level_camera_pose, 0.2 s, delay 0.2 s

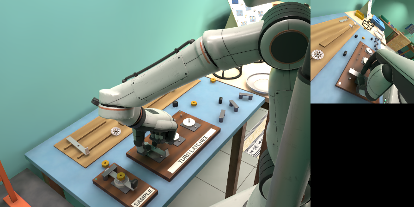R -37 702 754, 0 100 0, 69 0 72, 2, tips 25 49 155, 25 81 158, 9 64 89, -14 61 79, -31 60 72. Base. Camera 736, -2 57 82, 100 4 0
R491675438500600500569500572002t500500500i500500500m500500500r500500500l500500500 B500500500

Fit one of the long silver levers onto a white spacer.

R491677438500600500569500572000t501511495i502490495r499500500l501500500
